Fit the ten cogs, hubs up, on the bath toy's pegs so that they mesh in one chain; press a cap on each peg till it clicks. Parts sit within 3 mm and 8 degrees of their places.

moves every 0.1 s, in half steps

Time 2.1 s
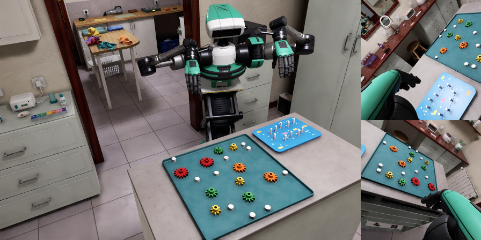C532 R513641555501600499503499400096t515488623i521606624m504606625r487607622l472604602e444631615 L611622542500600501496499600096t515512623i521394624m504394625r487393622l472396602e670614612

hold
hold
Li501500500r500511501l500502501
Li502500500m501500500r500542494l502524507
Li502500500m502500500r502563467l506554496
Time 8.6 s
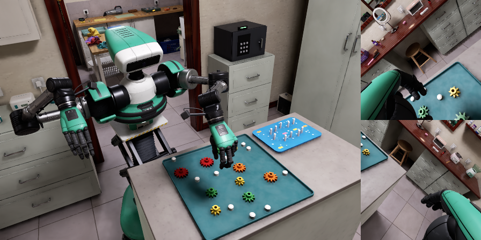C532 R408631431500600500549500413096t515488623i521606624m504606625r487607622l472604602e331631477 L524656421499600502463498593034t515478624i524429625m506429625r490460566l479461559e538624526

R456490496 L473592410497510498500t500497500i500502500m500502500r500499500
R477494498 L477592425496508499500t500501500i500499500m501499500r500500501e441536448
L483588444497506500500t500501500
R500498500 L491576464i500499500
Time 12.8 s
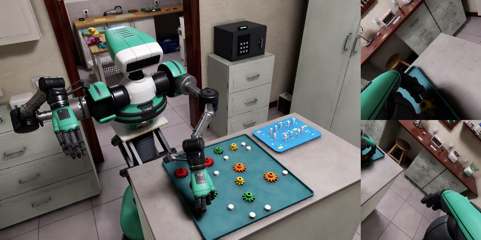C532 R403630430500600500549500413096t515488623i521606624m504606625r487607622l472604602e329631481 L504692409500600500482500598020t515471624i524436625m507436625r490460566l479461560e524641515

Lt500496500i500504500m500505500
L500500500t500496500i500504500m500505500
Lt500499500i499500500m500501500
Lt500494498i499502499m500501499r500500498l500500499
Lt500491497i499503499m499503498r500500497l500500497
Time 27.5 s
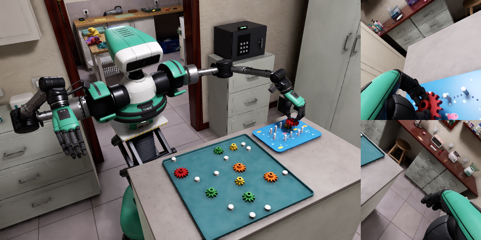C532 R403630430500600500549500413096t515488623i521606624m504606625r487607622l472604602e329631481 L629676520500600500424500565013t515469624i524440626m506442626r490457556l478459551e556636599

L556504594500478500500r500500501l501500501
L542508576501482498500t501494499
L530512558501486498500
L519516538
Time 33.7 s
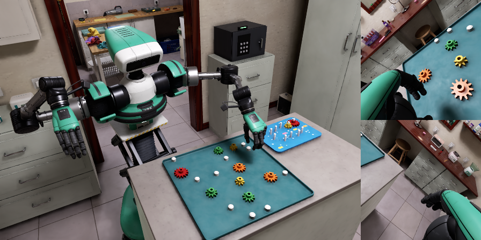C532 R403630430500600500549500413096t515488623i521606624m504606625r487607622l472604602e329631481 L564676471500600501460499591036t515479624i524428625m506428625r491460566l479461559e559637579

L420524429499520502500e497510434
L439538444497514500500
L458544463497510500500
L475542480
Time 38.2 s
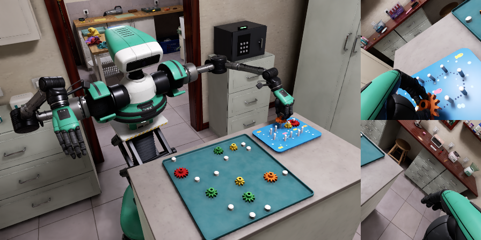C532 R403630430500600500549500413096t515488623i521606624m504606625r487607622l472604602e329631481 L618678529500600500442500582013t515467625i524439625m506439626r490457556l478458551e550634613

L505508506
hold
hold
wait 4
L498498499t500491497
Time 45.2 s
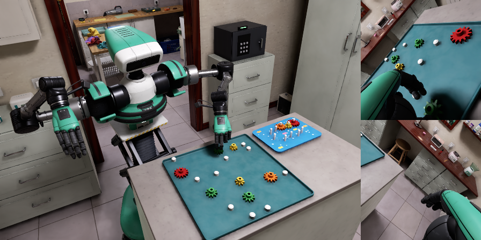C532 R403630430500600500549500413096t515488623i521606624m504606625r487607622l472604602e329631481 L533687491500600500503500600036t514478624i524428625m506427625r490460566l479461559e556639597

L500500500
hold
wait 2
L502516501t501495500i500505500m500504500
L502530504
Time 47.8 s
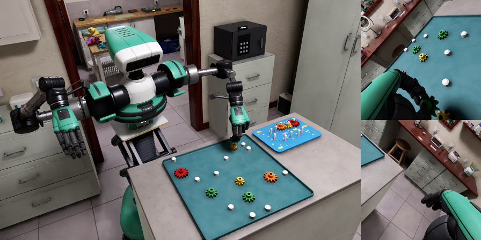C532 R403630430500600500549500413096t515488623i521606624m504606625r487607622l472604602e329631481 L556676492500600500492500600014t515468624i524439626m506440624r490459559l478459554e555637600

L637492521500476500500t502492498i499506498m500502499l500500499
L635498531501474498500r500499498l500500498
L629498542500472497500l500499498
L622500559498470499500r500499498
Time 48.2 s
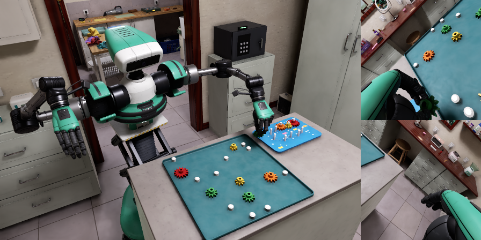C532 R403630430500600500549500413096t515488623i521606624m504606625r487607622l472604602e329631481 L584675498499600500474500596013t515468624i524439626m507441624r490458557l478459552e555637602

L612502574500470500500
L594502581501472498500
L574502579501474498500
L555508568501478498500
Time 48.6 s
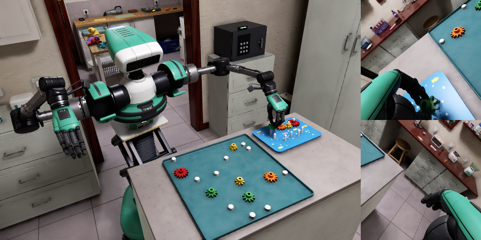C532 R403630430500600500549500413096t515488623i521606624m504606625r487607622l472604602e329631481 L604676514499600500455500589013t515468624i524439626m507441624r490457556l478458551e552635608

L540512555500484497500
L523516536500490500500
L512516518500494500500
L504510505
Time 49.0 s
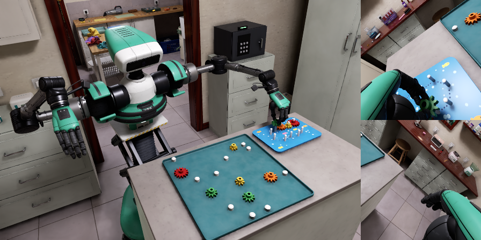C532 R403630430500600500549500413096t515488623i521606624m504606625r487607622l472604602e329631481 L610679522500600500447500585013t515468624i524439626m507441624r490457556l478458551e550635612

L500502503
hold
hold
L500504500497506505500
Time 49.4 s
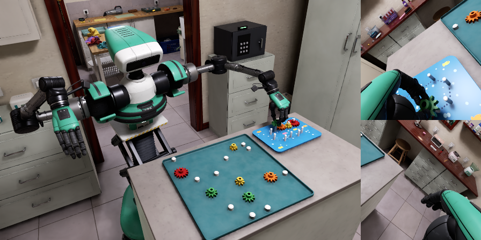C532 R403630430500600500549500413096t515488623i521606624m504606625r487607622l472604602e329631481 L610679523500600500447500585013t515468624i524439626m507441624r490457556l478458551e550634612

L502510501493510507500
L503514502494506505500
L500516503496502502500
L499518502
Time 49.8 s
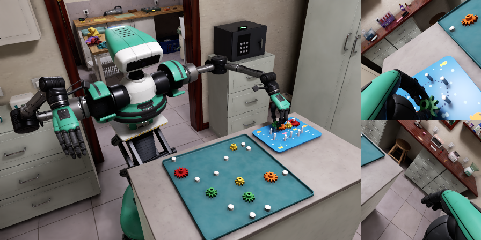C532 R403630430500600500549500413096t515488623i521606624m504606625r487607622l472604602e329631481 L610682523496600496451502587013t515468624i524439626m507441624r490457556l478458551e550635613

L499520502
L500514500
hold
Li499507498m500501500
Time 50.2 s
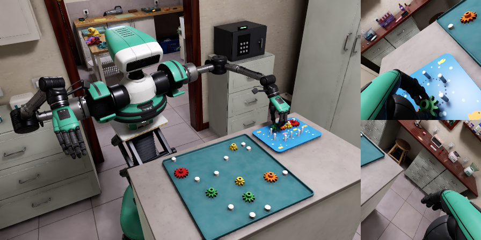C532 R403630430500600500549500413096t515488623i521606624m504606625r487607622l472604602e329631481 L610685523496600496451502587013t515468624i524439626m507441624r490457556l478458551e550635613

hold
L500500500
L500510500
L500522500
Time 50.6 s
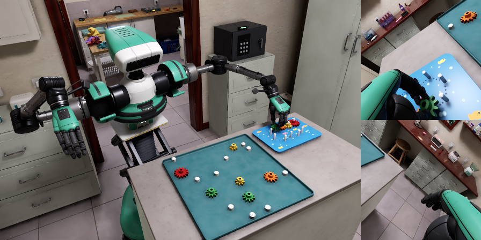C532 R403630430500600500549500413096t515488623i521606624m504606625r487607622l472604602e329631481 L610686523496600496451502587013t515468624i524439626m507440625r490457556l478458551e550635613

L500522500
L500516500
L500512500
L500508500
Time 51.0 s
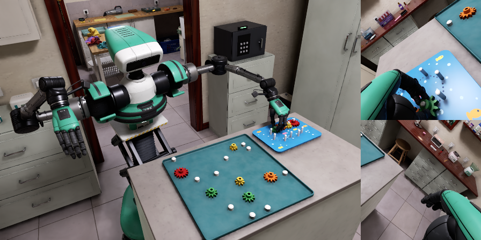C532 R403630430500600500549500413096t515488623i521606624m504606625r487607622l472604602e329631481 L610689523496600496451502587013t515468624i524439626m507440625r490457556l478458551e550635612

L500504500
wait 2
Lt502494499i499505499
Lt501498500i500502500m500501500
Lt500501500i500499500m500499500
Lt500501500m500498500
Lt500502500i500498500m500497500
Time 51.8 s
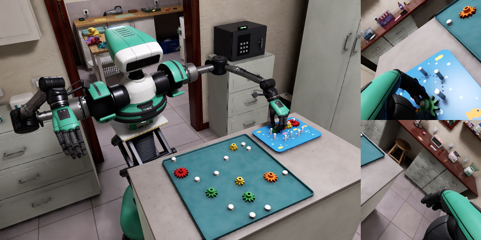C532 R403630430500600500549500413096t515488623i521606624m504606625r487607622l472604602e329631481 L610690523496600496451502587016t515469625i524438626m507440625r490457556l478458551e550635612

Lt500502500i500497500m500497500
Lt500505500i500493500m500494500r500501501l500501501
Lt500508499i500491499m500491500r500503503l500500503
Lt500507500r500502506l500501504
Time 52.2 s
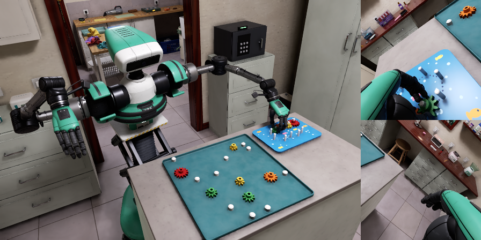C532 R403630430500600500549500413096t515488623i521606624m504606625r487607622l472604602e329631481 L610690523496600496451502587025t515473625i524433626m507434625r490458557l478459552e550635612

Lr500501504l501503504
Lm500498500r500500503l501502504
Lr500500502l501501504
L500498500r500500502
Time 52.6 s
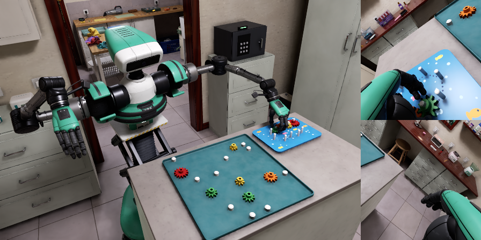C532 R403630430500600500549500413096t515488623i521606624m504606625r487607622l472604602e329631481 L610690523496600496451502587036t515479625i524428625m507428625r490460562l479461558e550635612

L500494500r500500502
L500490500r500500502
L499476502r500500502
L496464499
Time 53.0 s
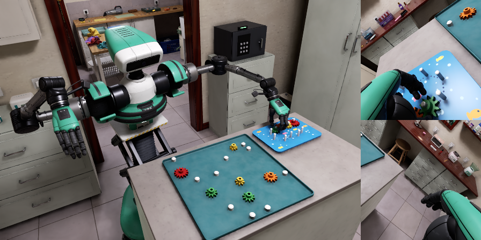C532 R403630430500600500549500413096t515488623i521606624m504606625r487607622l472604602e329631481 L610688523496600496451502587036t515479625i524428625m507428625r490460565l479461559e550635613

L483452493500504500500
L464448482501508498500
L436454469501512498500
L411466459501516498500
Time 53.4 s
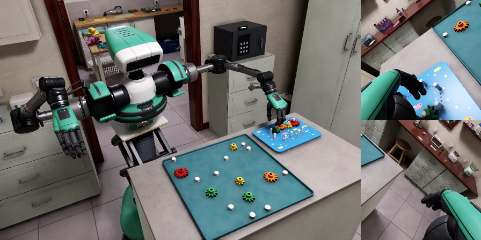C532 R403630430500600500549500413096t515488623i521606624m504606625r487607622l472604602e329631481 L605679520497600496454502589036t515479625i524428625m507428625r490460565l479461559e549634614

L397480452501520498500
L391492450501522498500
L388498448500524500500
L388500448500524500500
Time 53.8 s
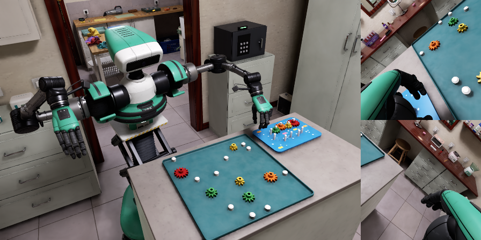C532 R403630430500600500549500413096t515488623i521606624m504606625r487607622l472604602e329631481 L581675509498600497469502595036t515479625i524428625m507428625r490460565l479461559e549634613

L392504448501522498500
L397508452501520498500
L410520458502518501500
L428532466502516501500
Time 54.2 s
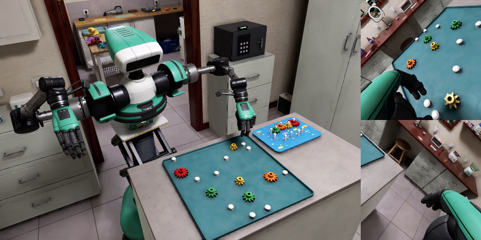C532 R403630430500600500549500413096t515488623i521606624m504606625r487607622l472604602e329631481 L561677500499600498483502598036t515479625i524428625m507428625r490460565l479461559e552636608

L450542477501512498500
L469542485
L485532494501502498500
L494520498
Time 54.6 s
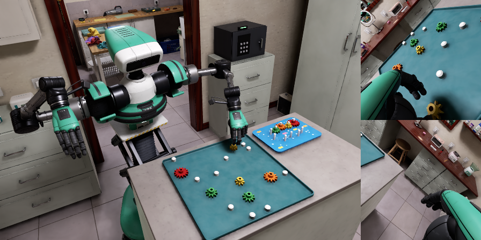C532 R403630430500600500549500413096t515488623i521606624m504606625r487607622l472604602e329631481 L552686495500600500489500599036t515479625i524428625m507428625r490460566l479461559e554639604

L498508499
hold
hold
L502516501t500496500i500502501m500502501
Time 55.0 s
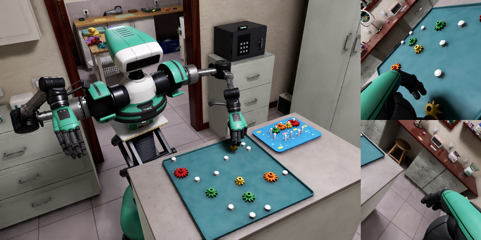C532 R403630430500600500549500413096t515488623i521606624m504606625r487607622l472604602e329631481 L551687495500600500489500599036t515479625i524428625m507428625r490460566l479461559e554639604

L502532504t500494500i500504501m500504501
L500530503t500494500i500505500m500505500
L502518501t500495500i499507500m500506500
Lt500495500i499507500m500506500
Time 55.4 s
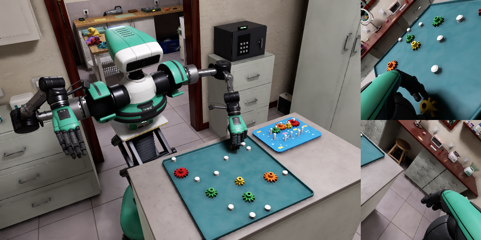C532 R403630430500600500549500413096t515488623i521606624m504606625r487607622l472604602e329631481 L552692496500600500489500599026t515473625i524432626m507432625r490460566l479461559e554640604

Lt500495500i500506500m500505500
Lt500495500i500507500m500506500
Lt500495500i500507500m500506500
Lt500498499i500503499m500501499
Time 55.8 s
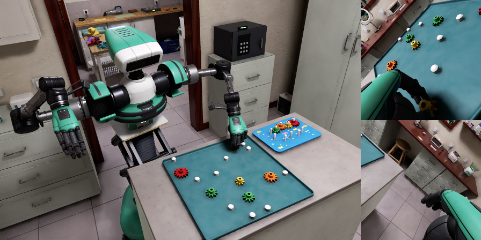C532 R403630430500600500549500413096t515488623i521606624m504606625r487607622l472604602e329631481 L552692496500600500489500599014t515469625i524440627m507439626r490460566l479461559e554640604

Lt501493498i499503498m499502498
Lt502488496i499504498m499503498r500500497l500500498
Ll501500497
Lt501490497i499506498r500500497
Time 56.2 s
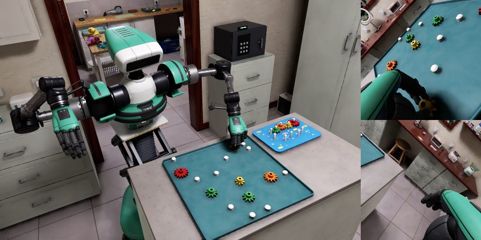C532 R403630430500600500549500413096t515488623i521606624m504606625r487607622l472604602e329631481 L552692496500600500489500599013t515467624i524440626m506439625r490460564l479461558e554640604

L500494500t501492498m500504499r500500497l501499497
L500486500r500500497
L503470502500498500500
L511456505500494500500r500500497l500500498
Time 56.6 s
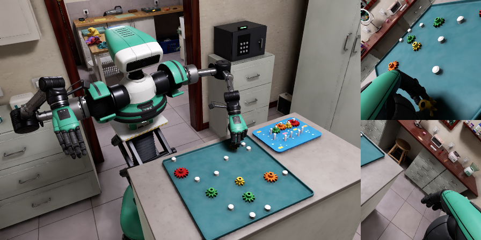C532 R403630430500600500549500413096t515488623i521606624m504606625r487607622l472604602e329631481 L552691496500600500489500599013t515467624i524440626m506440625r491460560l479460555e553639605

L532444513500484500500
L551440521500474500500
L564450528500466500500r499499499l500499498
L567464530500462500500
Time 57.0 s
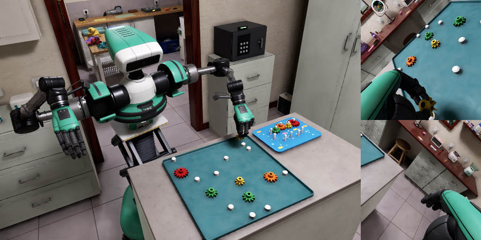C532 R403630430500600500549500413096t515488623i521606624m504606625r487607622l472604602e329631481 L561678500500600500472500596013t515467624i524440626m506440625r490460558l479460552e552636608

L570480530500462500500
L570490530500464500500r500499499l500499499
L570496530500464500500
L570498530500462500500
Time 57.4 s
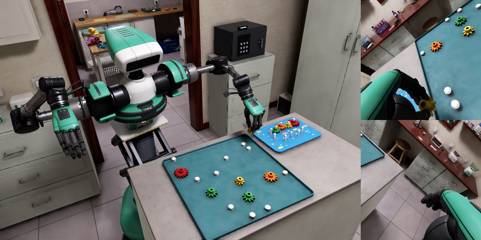C532 R403630430500600500549500413096t515488623i521606624m504606625r487607622l472604602e329631481 L576675506500600499448500585013t515467624i524440626m506440625r490459557l478459551e551635611

L570500530500462500500r500498499
L568500529500462500500
L568502529501462498500
L568506529501464498500
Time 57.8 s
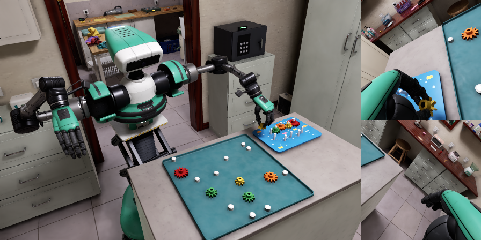C532 R403630430500600500549500413096t515488623i521606624m504606625r487607622l472604602e329631481 L589676511499600499429500570013t515467624i524440626m506440625r490457556l478458551e551635611

L562510527501468498500
L553514523500472500500
L536514515500480500500
L519514508501488498500
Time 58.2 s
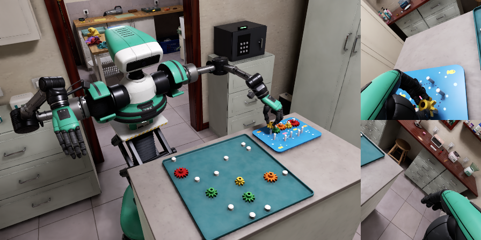C532 R403630430500600500549500413096t515488623i521606624m504606625r487607622l472604602e329631481 L601678516499600500415500552013t515467624i524440626m506440625r490457556l478458551e551635610

L505508503501496498500
L502502501
hold
hold
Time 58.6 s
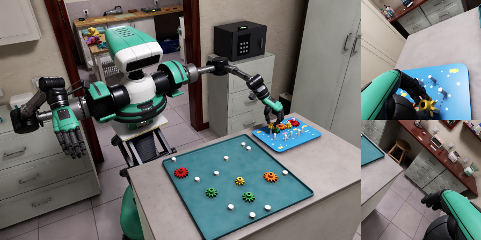C532 R403630430500600500549500413096t515488623i521606624m504606625r487607622l472604602e329631481 L602679517500600500413500550013t515467624i524440626m506440625r490457556l478458551e551636610

L498504499
L497512500500498500500
L497516500
L499516502
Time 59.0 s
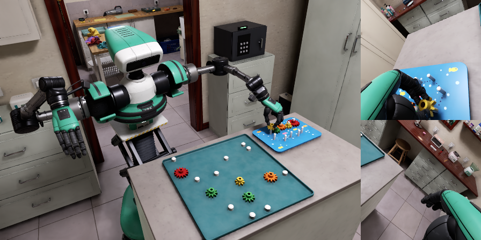C532 R403630430500600500549500413096t515488623i521606624m504606625r487607622l472604602e329631481 L602681517500600500413500549013t515467624i524440626m506440625r490457556l478458551e551636610

L500518500
L500520500
L500514500
hold
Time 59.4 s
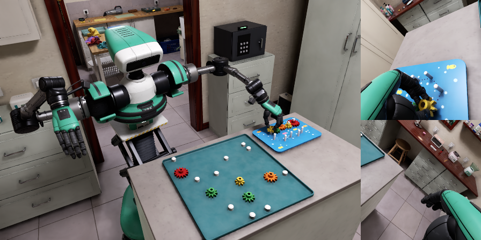C532 R403630430500600500549500413096t515488623i521606624m504606625r487607622l472604602e329631481 L602685517500600500413500549013t515467624i524440626m506440625r490457556l478458551e551636610

hold
hold
L498510499
L498520499
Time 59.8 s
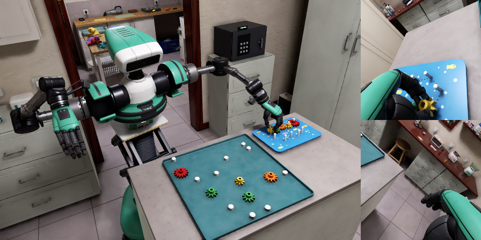C532 R403630430500600500549500413096t515488623i521606624m504606625r487607622l472604602e329631481 L602686517500600500413500549013t515467624i524440626m506440625r490457556l478458551e551636610

L500522500
L500516500
L500512500
L500508500
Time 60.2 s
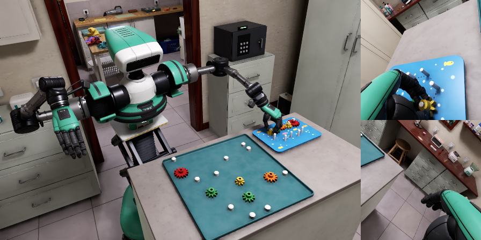C532 R403630430500600500549500413096t515488623i521606624m504606625r487607622l472604602e329631481 L602690517500600500413500549013t515468624i524440626m506440625r490457556l478458551e551637610

L500504500
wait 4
L500502500
hold
hold
Lt501496499i499503499m500502499
Lt500501500i500501500m500501500
L500500500i500499500m500499500
Lt500501500i500498500m500498500
Lt500502500i500497500m500497500
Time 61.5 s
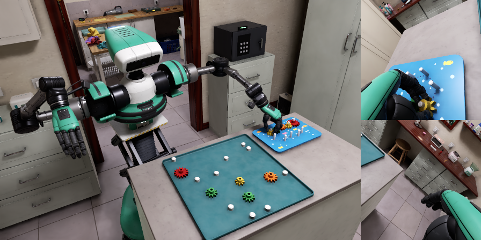C532 R403630430500600500549500413096t515488623i521606624m504606625r487607622l472604602e329631481 L602690517500600500413500549016t514469624i524439626m506439625r490457556l478458551e551637610

Lt500503500i500497500m500497500
Lt501508500i500491500m500491500r500502504l500501503
Lt501508500i500490500m500490500r500501504
Li500493500m500493500r500502507l501502506
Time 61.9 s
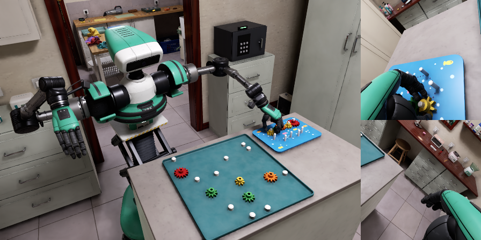C532 R403630430500600500549500413096t515488623i521606624m504606625r487607622l472604602e329631481 L602690517500600500413500549034t515477625i524429626m506429625r490458559l478460553e551637610

Ll500501503
Lr500500503
Lr500500502l500500502
L500498500r500500502
L500494500
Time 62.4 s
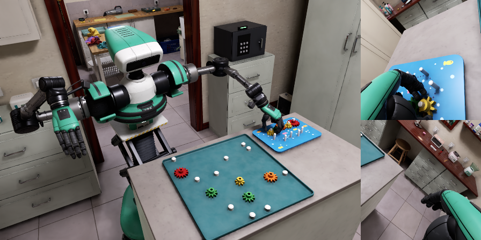C532 R403630430500600500549500413096t515488623i521606624m504606625r487607622l472604602e329631481 L602690517500600500413500549036t515479624i524428626m506428625r490459565l478461558e551637610

L499484502r500500501l501500502
L499470502
L491456491500502500500
L478446475500508500500
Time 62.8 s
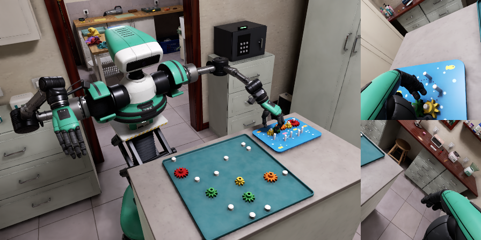C532 R403630430500600500549500413096t515488623i521606624m504606625r487607622l472604602e329631481 L601683516500600500413500550036t515479624i524428626m506428625r490459566l479461559e551636610

L456448452500518500500
L434458427500526500500
L417474409500534500500
L408488405500536500500
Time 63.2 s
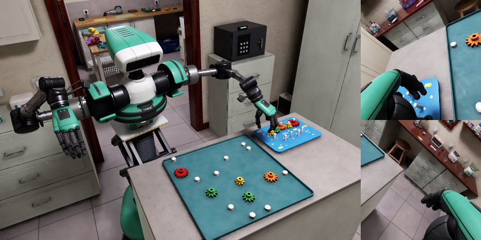C532 R403630430500600500549500413096t515488623i521606624m504606625r487607622l472604602e329631481 L589676503500600500423500564036t515479624i524428626m506428625r490459566l479461559e554639602

L404494407500536500500e518520437
L399498411500538500500e515518430
L394500415500538500500e512518435
L389500421500538500500
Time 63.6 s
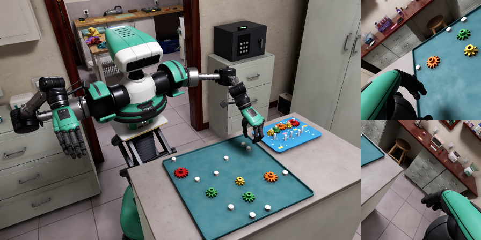C532 R403630430500600500549500413096t515488623i521606624m504606625r487607622l472604602e329631481 L565676482500600500446500584036t515479624i524428626m506428625r490459566l479461559e558643588

L385498431500538500500
L380500437499538502500
L378500443499536502500
L374500450499536502500e494510432
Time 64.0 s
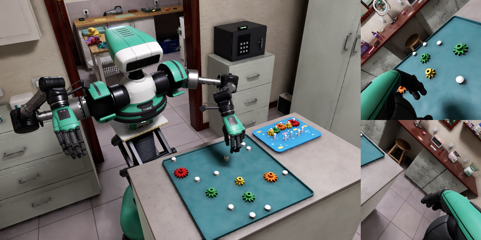C532 R403630430500600500549500413096t515488623i521606624m504606625r487607622l472604602e329631481 L540676469500600501470500595036t515479624i524428626m506428625r490459566l479461559e558648573

L371500458500536500500
L371500465500536500500
L369500471499536502500
L369500474499536502500
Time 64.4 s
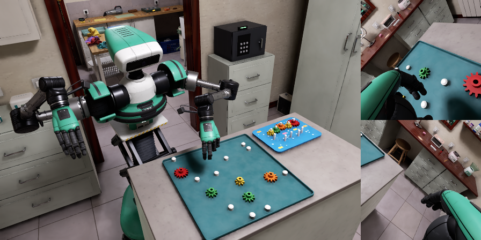C532 R403630430500600500549500413096t515488623i521606624m504606625r487607622l472604602e329631481 L512676462500600500496500600036t515479624i524428626m506428625r490459566l479461559e555650558

L377510477499532502500e477508432
L391524481500528500500
L416536487500522500500
L443542491499514502500
